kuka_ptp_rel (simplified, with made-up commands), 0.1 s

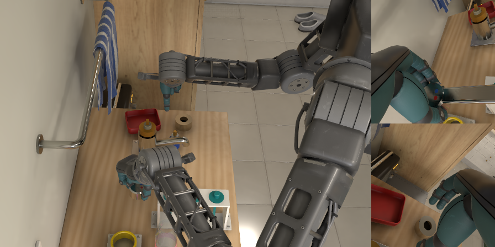R joints 22 3 -35 85 -22 -109 95, 525 -144 169, -1 0 -100, 35 -94 0, 62, tips 15 8 124, 24 85 125, 6 86 125, -10 40 66. L joints -1 57 -26 123 38 -53 17, 430 236 206, 0 0 -100, -89 47 0, 36, tips 16 -20 124, 24 -71 126, 7 -71 126, -10 -43 56. Torso joints 702. Base. Camera 60 919 1155, 26 -68 -68, -91 -40 5

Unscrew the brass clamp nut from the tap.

R: PTP_REL {A1 3.74, A2 -2.19, A3 -2.21, A4 -5.61, A5 2.58, A6 -1.24, A7 4.90}
R: GRIP(62.0)
L: GRIP(20.5)
